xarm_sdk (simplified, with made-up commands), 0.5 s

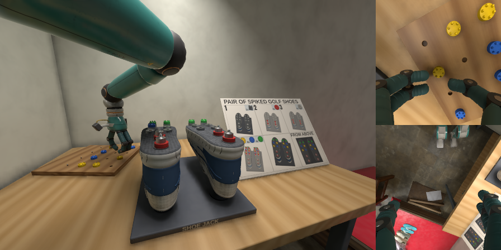R 412 -151 347, 0 0 -100, 1 100 0, 126, tips 0 -75 146, 12 74 147, -12 74 147. L 310 615 50, 0 -1 -100, -28 96 -1, 27, tips 0 23 129, 12 -22 131, -12 -21 131. Base. Head 46 11. Camera 171 67 256, 68 70 -19, 72 -70 0
right.set_servo_cartesian([412.4, -151.3, 346.7, 179.9, 0.0, 179.7])
right.set_gripper_position(850)
right.move_thumb(0.0, -74.9, 145.6)
right.move_index(11.5, 73.6, 146.7)
right.move_middle(-11.5, 73.6, 146.7)
left.set_servo_cartesian([309.6, 615.1, 49.8, -179.6, -0.3, -163.6])
left.set_gripper_position(182)
left.move_thumb(0.0, 22.6, 129.3)
left.move_index(11.5, -21.6, 131.2)
left.move_middle(-11.5, -21.4, 131.1)
base.move(0.0, 0.0, 0.0)
head.move(45.7, 11.1)

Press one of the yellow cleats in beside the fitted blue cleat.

right.set_servo_cartesian([412.4, -151.5, 346.6, 179.9, -0.1, 179.7])
left.set_servo_cartesian([309.3, 615.1, 33.8, -179.7, -0.3, -163.6])
left.set_gripper_position(185)
left.move_thumb(0.0, 22.4, 129.4)
left.move_index(11.5, -21.4, 131.4)
left.move_middle(-11.5, -21.3, 131.4)
base.move(0.0, -0.1, 0.0)
